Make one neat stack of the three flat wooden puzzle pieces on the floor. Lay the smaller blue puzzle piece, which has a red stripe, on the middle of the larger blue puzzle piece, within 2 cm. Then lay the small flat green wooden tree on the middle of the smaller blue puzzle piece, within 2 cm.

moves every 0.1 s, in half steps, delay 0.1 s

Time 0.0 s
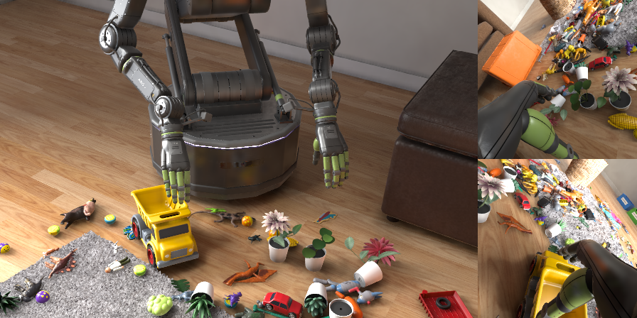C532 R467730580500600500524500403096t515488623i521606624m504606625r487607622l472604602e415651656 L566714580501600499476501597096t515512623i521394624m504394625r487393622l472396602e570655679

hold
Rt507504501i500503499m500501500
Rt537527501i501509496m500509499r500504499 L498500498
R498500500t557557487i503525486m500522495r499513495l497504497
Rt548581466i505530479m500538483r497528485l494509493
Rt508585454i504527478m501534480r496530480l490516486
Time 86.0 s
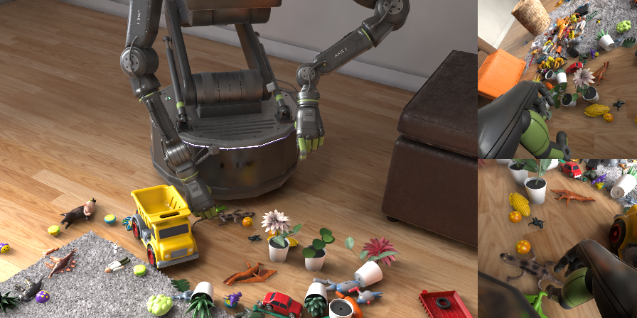C532 R490770605536587534526526407013t515527624i515567625m506544574r490540566l479539560e432662641 L550709595500600500497500600031t516485607i516422607m506456574r490460566l479461560e610620643

Re493494478
R500500500
Re497496485
hold
Re497496487
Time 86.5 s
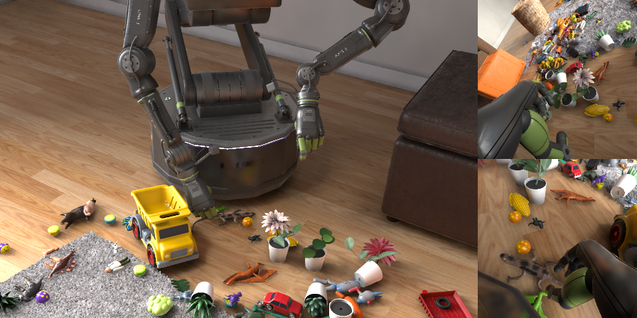C532 R490770605536587534526526407013t515527624i515567625m506544574r490540566l479539560e431661637 L550709595500600500497500600031t516485607i516422607m506456574r490460566l479461560e610620643

hold
Rt500502500i500497500
R502502500500502500500t501507499i501493498m500500499l500500499
R504506501t500501500i500498500m500501500l501500500
R504508501t500507498i501492498m500500499r500500499l500500499
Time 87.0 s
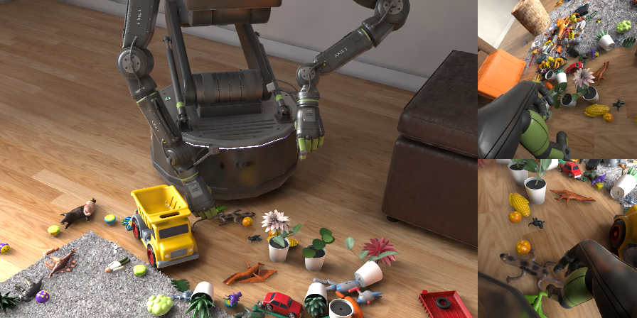C532 R490770605536587534526526407007t516531624i516562624m506543574r490540566l479539559e432661636 L550709595500600500497500600031t516485607i516422607m506456574r490460566l479461560e610620643

R502508498t499499501i499502501m500500501r499500500l500500501
R500506500t501508498i501493498m500500499r500500499l500500499
R500506500t500497501i499504501m500500501r500500501l501500500
R500508500
R500506500l500500501
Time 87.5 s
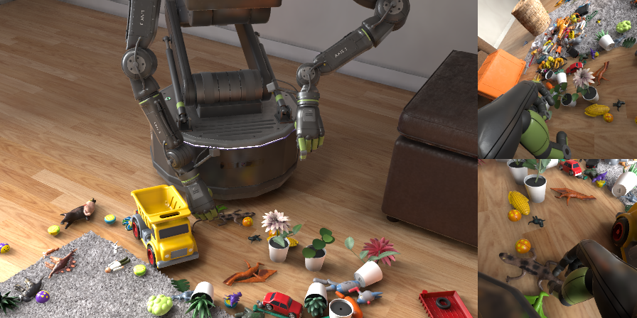C532 R490772605536587534526526407004t516533623i516561624m506544574r490540566l479539559e435661634 L550709594500600500497500600031t516485607i516422607m506456574r490460566l479461560e610620643

R500504498
R500506500
R502506500
R500504500
R500504500
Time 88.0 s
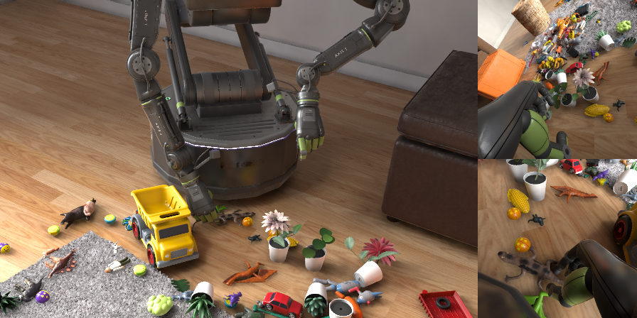C532 R490774605536587534525525407008t515530624i515563625m506544575r490540566l479539560e438660633 L550709595500600500497500600031t516485607i516422607m506456574r490460566l479461560e610620643

R500500500
Ri500503501
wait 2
Ri499502500
hold
Ri499501500
R500500502502500498500t500504500i500497500
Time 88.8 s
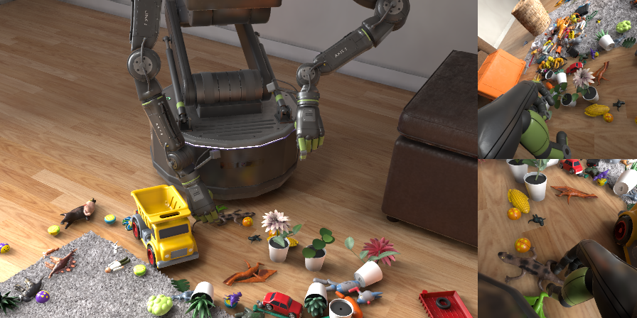C532 R490774605536587534525525407009t515530624i515563625m506544575r490540566l479539560e437661633 L550709595500600500497500600031t516485607i516422607m506456574r490460566l479461560e610620643

hold
Rt500504500i501496500
R500500500t500504500i501496500
Ri500496500
Rt500503500i500496500
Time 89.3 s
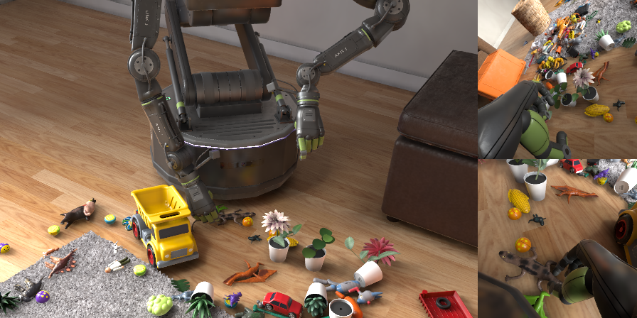C532 R490774605537586534526526407001t515535624i516559625m506544575r490540566l479539560e438660632 L550709594500600500497500600031t516485607i516422607m506456574r490460566l479461560e610620643

Rt499500500i500499500
Rt500506498i501494498m500500498r500500498l500500499
Rt500507498m500500497r500500497l500500497
R500502500t501508498i501493498m500500497
Rt500507498m500500497r500501498l501501498
Rr500501498
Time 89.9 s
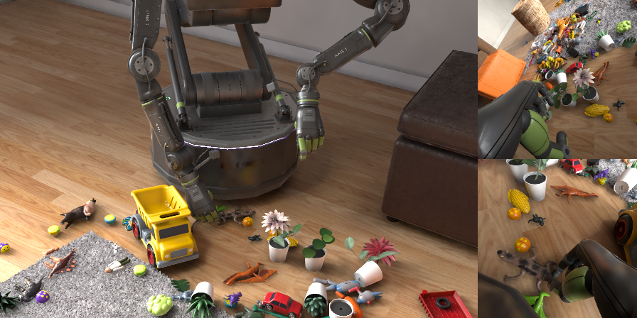C532 R490774605537586534526526407000t516537624i516555625m506544571r490540563l479539557e438660631 L550709595500600500497500600031t516485607i516422607m506456574r490460566l479461560e610620643

Rl500500499
Rm500500499l500500499
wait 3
Rt500504499
R502498502t500498500i500503500m500500501r500500501l500500501
R502492502t499487501i499513501m500499503r500500502l500500502
R500488498t499481501i498520501m500499504r500499503
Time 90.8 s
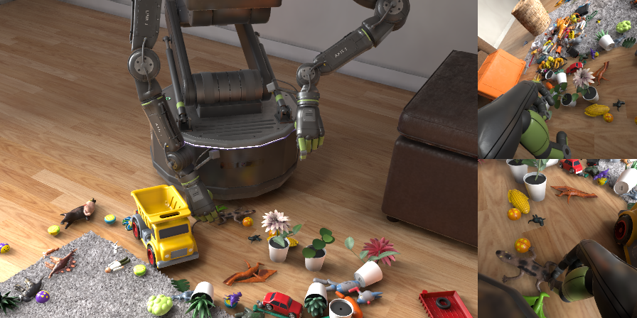C532 R490773605537586534526526407000t516538623i516555625m506544570r490541562l479540556e436660633 L550709595500600500497500600031t516485607i516422607m506456574r490460566l479461560e610620643

R502484492r500500502l500500502
R503480488500500502500r500500502
R506478481503496507500t500497500i500503500m500501501
R510474474504494511500l500499501
R513472470506492512500
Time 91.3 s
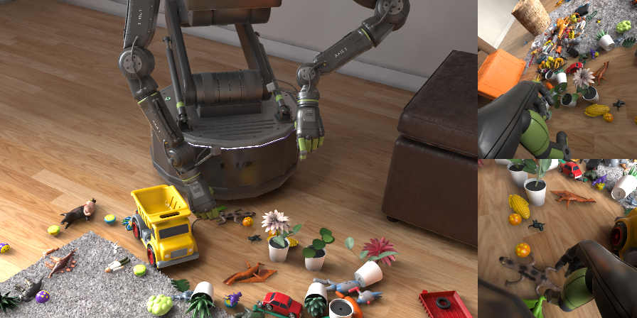C532 R491768602533587536527528408024t515520624i515574626m506543574r490540566l478540559e431660633 L550709595500600500497500600031t516485607i516422607m506456574r490460566l479461560e610620643

R512476472506494510500
R508486481503496507500l501500500
R503494495
hold
hold
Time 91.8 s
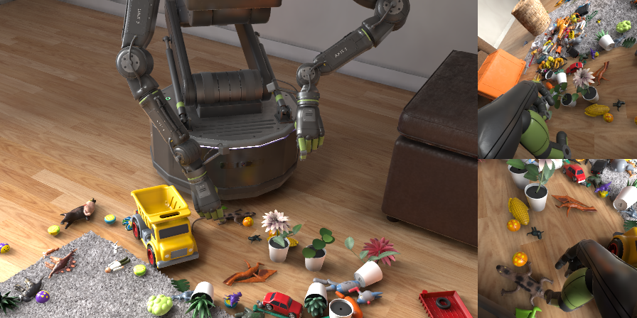C532 R493764597526588540528532410025t515519625i515575626m506544574r490540566l479539560e431658630 L550709594500600500497500600031t516485607i516422607m506456574r490460566l479461560e610620643

hold
Rt500497501i500504501
Rt500487501i499515501
Rt500477500i500523500
Rt501474498i501524497
Rt501481497i501515497
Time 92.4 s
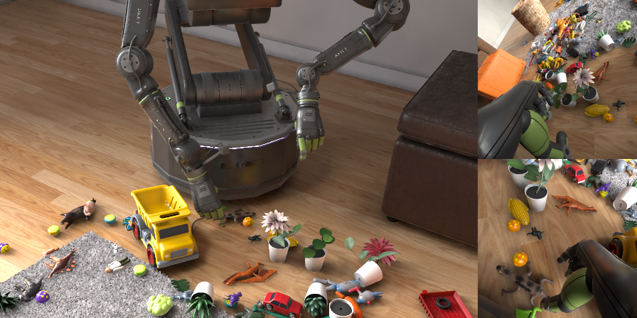C532 R493764597526588540528532410060t515497625i515599626m506544574r490540566l479539560e431659630 L550709594500600500497500600031t516485607i516422607m506456574r490460566l479461560e610620643

hold
Rt500497499
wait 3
R500502502t500512502i500494502
R499506504t500516500i500489502
R501506504t500515497i500488501
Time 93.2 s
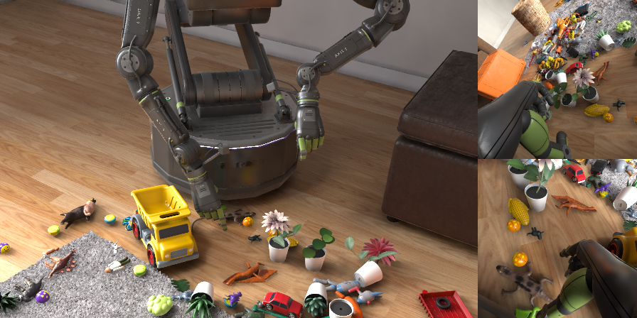C532 R493764598526588540528532410063t515495624i515602625m506544574r490540566l479539560e432659630 L550709594500600500497500600031t516485607i516422607m506456574r490460566l479461560e610620643

R501506504t500510492i500489497
R499506506t501512485i500491491
R499506506t501511486i501488482
R499506504t501511491i501490486
R499506504t500509496i501490492
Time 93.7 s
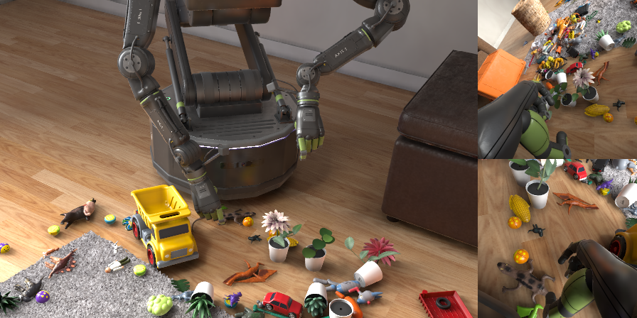C532 R493766599526588540528532410030t517516609i516579612m506544574r490540566l479539560e433659631 L550709595500600500497500600031t516485607i516422607m506456574r490460566l479461560e610620643

R499504504t500506499i501490499
R501504504t500505500i500495500
R500504502502500500500t500504499i501495498m500500499r500500499l500500499
Rt500499500i500496500m500499500r499500500l500499500e502502502
Rt500501500l500500501
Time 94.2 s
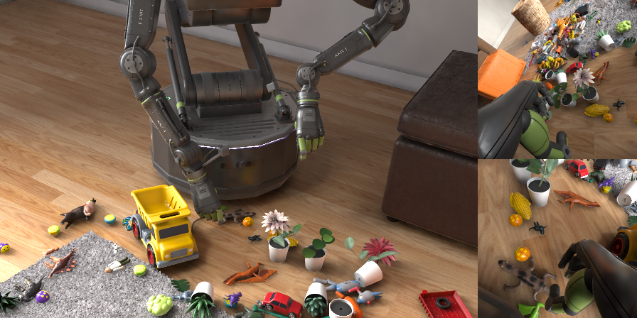C532 R493767600526588540528533410015t517526606i517568607m506544574r490540565l479539559e434659631 L550709595500600500497500600031t516485607i516422607m506456574r490460566l479461560e610620643

Rt501502500r500500501l500500501
Ri500498499
Rt501509496i502490495m500501498r500500498l500500498
R500500500498500498500t500501500i500499500m500501500r500500499l500500499
R497500495498500491500i500503501r500500501
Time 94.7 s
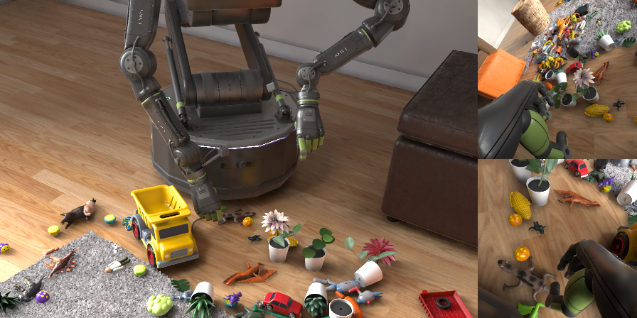C532 R493767600527588540528533410006t518531604i518560605m506543573r490540565l478539559e433660631 L550709595500600500497500600031t516485607i516422607m506456574r490460566l479461560e610620643

R490500492495498485500i499505502r500500501
R497500493495498485500l501500501
R497502497496500489500
R486502489496502491500e524474448
R481500485e517480463
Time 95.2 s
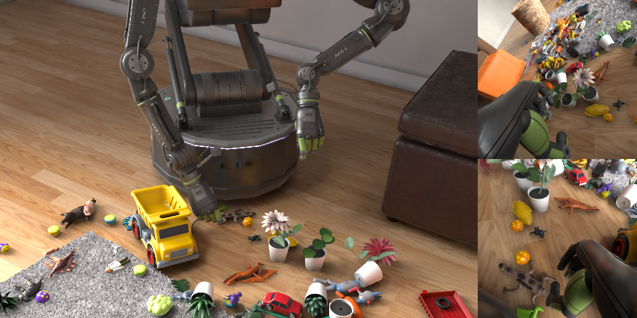C532 R492767598537586536532525409011t517528606i517565608m506544574r490540566l479539560e436654620 L550709594500600500497500600031t516485607i516422607m506456574r490460566l479461560e610620643

R488498491
hold
hold
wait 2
Rt500500501i500501502
Rt501495507i499507509
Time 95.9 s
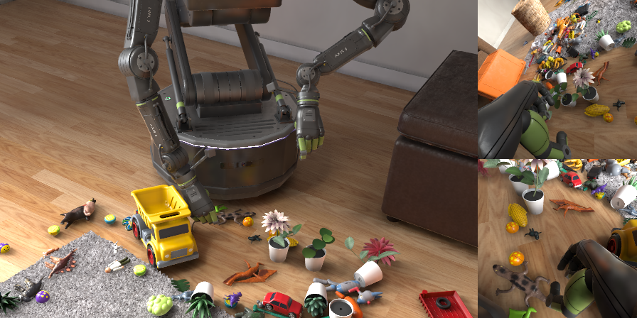C532 R490767596538586535532524408011t517528606i517566608m506544574r490540566l479539560e436653618 L550709595500600500497500600031t516485607i516422607m506456574r490460566l479461560e610620643

Rt500482516i497521516
Rt500470516i498532513
Rt500468509i500527506
Rt499479501
Rt497489498i500507499
